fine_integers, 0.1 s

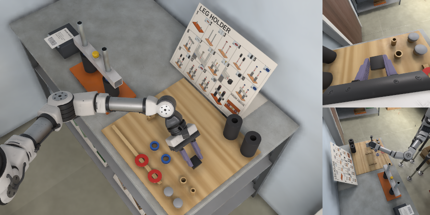R 792 -240 849, -4 -74 -67, -100 6 0, 37. Camera 324 -583 2039, 37 41 -83, 74 -67 0
79226,-23978,84928,16744,-17709,7374,3679

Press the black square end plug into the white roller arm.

78781,-20204,87626,17977,-19155,5757,2648
